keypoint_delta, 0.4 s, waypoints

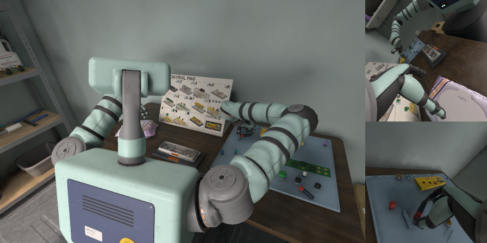R 260 547 737, 1 97 24, 100 0 -3, 28, tips 13 12 105, 13 68 105, 5 37 56. L -284 463 864, 0 100 0, -88 0 47, 81, tips 13 10 103, 18 -89 104, 3 -90 105. Base. Camera 1342, -5 52 85, 100 9 0

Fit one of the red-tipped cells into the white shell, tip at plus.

R390483488522504485491504476t501515498i501486498m500501497 L499500500 B500500500
